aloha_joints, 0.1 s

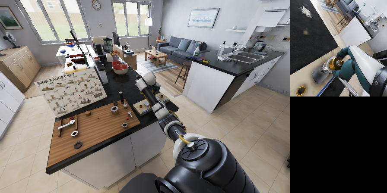R joints 35 33 79 -4 -96 56, 506 -554 129, 1 1 -100, 31 -95 0, 41, tips 15 17 124, 25 73 126, 6 73 125, -10 43 56, -22 41 51. Torso joints 419. Base. Head -42 38. Camera 59 -64 624, 58 -52 -63, -67 -74 0
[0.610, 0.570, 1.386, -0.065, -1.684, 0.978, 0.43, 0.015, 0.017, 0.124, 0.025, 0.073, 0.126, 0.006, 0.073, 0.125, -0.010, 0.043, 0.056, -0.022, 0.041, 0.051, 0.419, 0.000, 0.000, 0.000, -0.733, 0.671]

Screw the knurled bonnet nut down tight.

[0.760, 0.469, 1.159, -0.297, -1.801, 1.244, 0.27, 0.018, 0.049, 0.116, 0.022, 0.055, 0.121, 0.006, 0.056, 0.120, -0.011, 0.043, 0.056, -0.021, 0.041, 0.051, 0.419, 0.000, 0.000, 0.000, -0.733, 0.671]
